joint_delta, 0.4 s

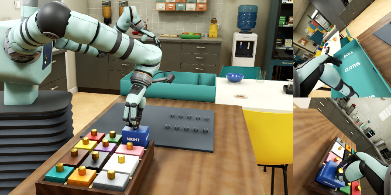R joints 104 85 -113 96 -131 120 -67, 431 -485 119, 1 1 -100, -59 -81 -2, 9, tips 11 28 105, 20 52 106, 2 48 103. L joints 61 44 -12 103 94 -136 85, 565 242 240, 0 0 -100, -100 0 0, 81, tips 13 10 103, 18 -89 104, 3 -90 105. Torso joints 243. Base. Camera 357 -1286 438, 12 95 -28, 99 -12 1

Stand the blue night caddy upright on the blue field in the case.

R457487512496509461536491t500511497i499494498m501495498 B500500500
